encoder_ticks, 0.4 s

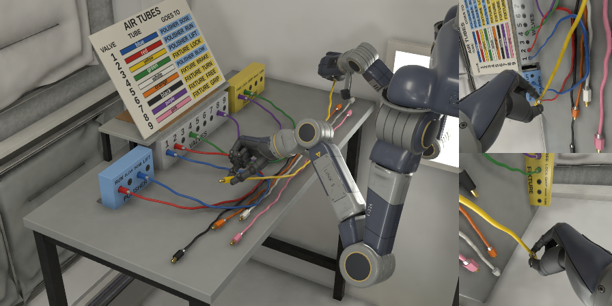R joints 50 18 -44 119 -22 -83 -30, 459 -396 111, 6 -76 -64, 100 8 0, 1, tips 13 35 124, 17 57 126, 7 45 63, -10 43 56, -22 42 51. L joints 75 23 -88 131 -4 -78 -32, 460 248 109, 47 61 -64, -79 61 1, 1, tips 15 -35 124, 17 -58 126, 7 -45 63, -10 -43 56, -22 -42 51. Torso joints 595. Base. Camera -170 1330 933, 44 -74 -52, -87 -50 -1
2612,2249,1542,3403,1799,1105,1706,1,13,35,124,17,57,126,7,45,63,-10,43,56,-22,42,51,2902,2314,1047,3533,2001,1161,1684,1,15,-35,124,17,-58,126,7,-45,63,-10,-43,56,-22,-42,51,595,0,0,2048

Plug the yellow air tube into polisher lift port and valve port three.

2498,2385,1512,3342,1894,1070,1739,0,18,51,118,19,40,119,7,45,63,-10,44,55,-21,41,51,2742,2475,1253,3414,2236,1218,1634,0,17,-58,115,20,-35,116,7,-45,63,-10,-43,56,-22,-43,50,594,0,0,2048
